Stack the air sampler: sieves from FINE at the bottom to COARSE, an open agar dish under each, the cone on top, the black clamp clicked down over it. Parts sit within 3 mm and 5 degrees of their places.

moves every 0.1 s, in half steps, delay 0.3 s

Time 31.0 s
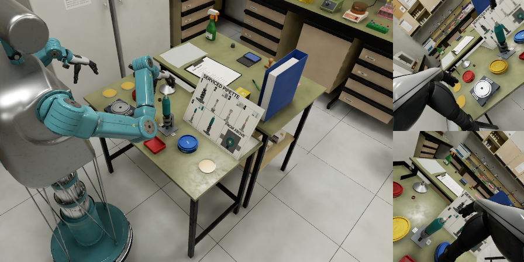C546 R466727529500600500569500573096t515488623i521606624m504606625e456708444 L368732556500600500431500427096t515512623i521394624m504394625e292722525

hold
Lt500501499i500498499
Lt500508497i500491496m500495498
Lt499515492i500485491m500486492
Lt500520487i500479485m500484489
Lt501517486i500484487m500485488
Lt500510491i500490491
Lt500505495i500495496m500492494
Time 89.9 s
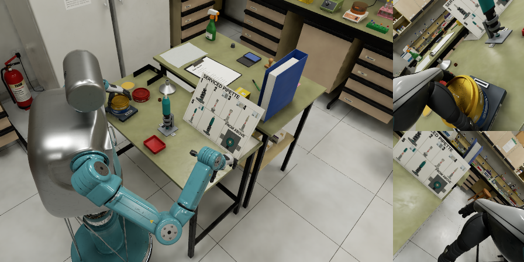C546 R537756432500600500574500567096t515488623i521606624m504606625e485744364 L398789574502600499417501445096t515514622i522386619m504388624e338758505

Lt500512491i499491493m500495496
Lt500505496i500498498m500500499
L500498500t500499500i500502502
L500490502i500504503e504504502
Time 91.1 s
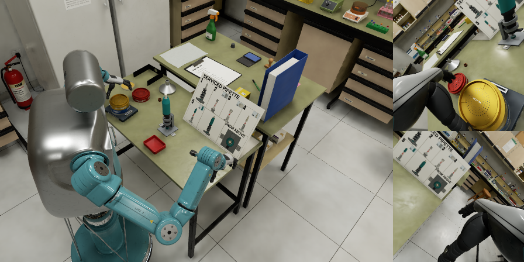C546 R537756432500600500574500567096t515488623i521606624m504606625e485744364 L398779585502600500421501438096t515524616i521382616m504382618e339756515

L500508606502480500500t500492502i500506502m500502500
L501518604502478502500t500502499i500504503m500503502
L503528600502476502500t500498502i500502502
L501538592502474502500i500504502
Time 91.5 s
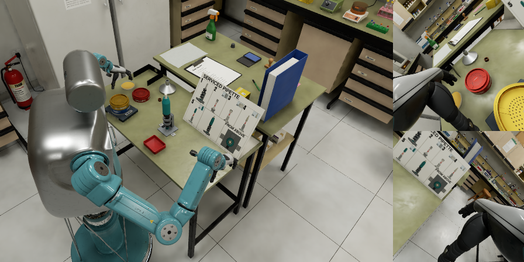C546 R537756432500600500574500567096t515488623i521606624m504606625e485744364 L398777608502600499432500427096t515516621i521388620m504389622e345753532

L502544580502474502500t500494502i500507503m500503501
L502546558502480502500t500498501i501500500m500501500
L501544536504490500500m500499500
L501538518504496500500t500502500i500497499
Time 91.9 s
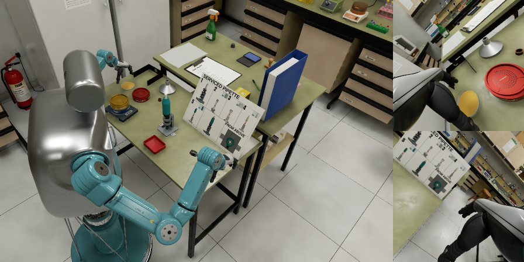C546 R537756432500600500574500567096t515488623i521606624m504606625e485744364 L398784628501600499446499416096t515514622i521395624m504393625e354748544

L499530508m500499500
L500522502
L500514500
L500506500
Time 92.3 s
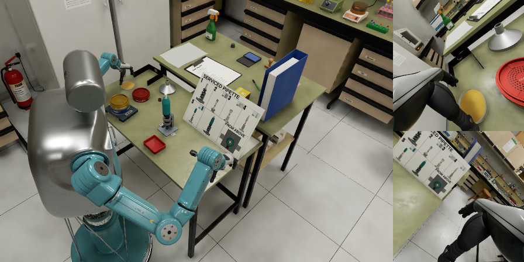C546 R537756432500600500574500567096t515488623i521606624m504606625e485744364 L399792636500600500452500412096t515513623i521393624m504392625e360748548

hold
hold
L500508500
L500518500
L500530500
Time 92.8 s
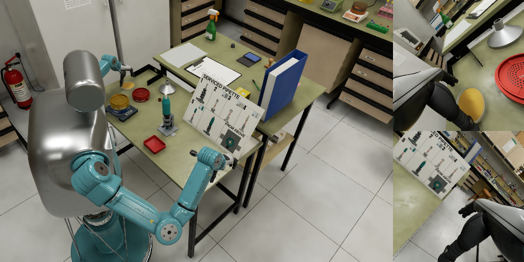C546 R537756432500600500574500567096t515488623i521606624m504606625e485744364 L398795636500600500452500412096t515513623i521393624m504392625e361749548

L498538500
L498534500
L500522500
L500510500
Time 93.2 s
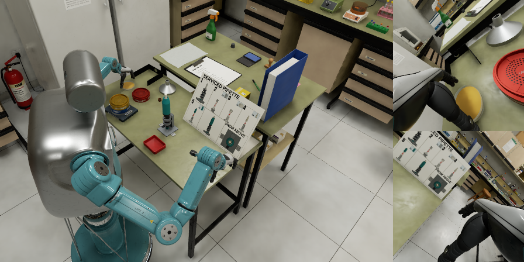C546 R537756432500600500574500567096t515488623i521606624m504606625e485744364 L398799636500600500452500412096t515513623i521393624m504392625e362749548

L500504500
hold
Lt500497501i500504501m500504500
Lt500495502i500506502m500506500
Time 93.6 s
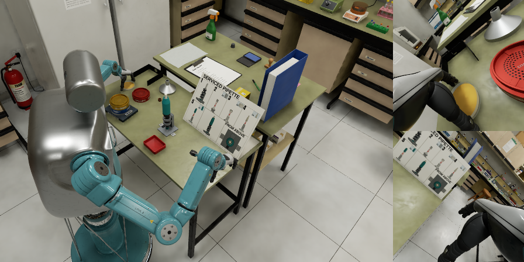C546 R537756432500600500574500567096t515488623i521606624m504606625e485744364 L398803636500600500452500412096t515513623i521393624m504392625e363750548

Li500504501
Li500504500m500505500
Lt500495500i500505500m500505500
Lt500495500i500505500m500505500
Lt500495500i500505500m500505500
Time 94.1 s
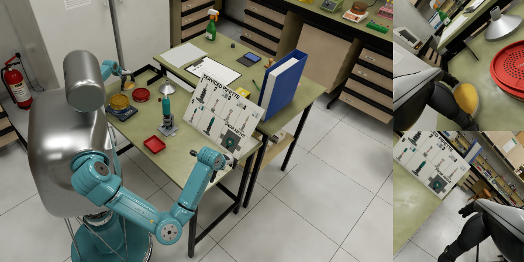C546 R537756432500600500574500567096t515488623i521606624m504606625e485744364 L398803636500600500452500412096t515510624i521398625m504398625e363750548

Lt500495500i500505500m500505500
Lt500499500i501500500m500505500
Lt500497500i500501500m500501500
Lt500492501i500505501m500501500
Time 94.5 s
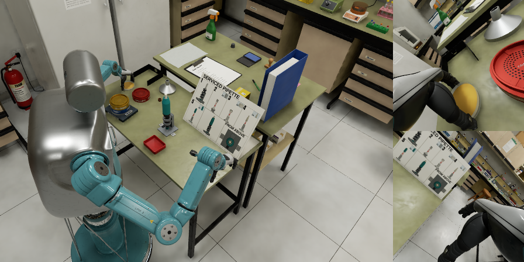C546 R537756432500600500574500567096t515488623i521606624m504606625e485744364 L398804636500600500452500412085t515504624i521404625m504404625e363750548

Lt500486502i500509501m500503500
Lt500484502i500510501m500505500
hold
Lt500485501i499510501m500506500
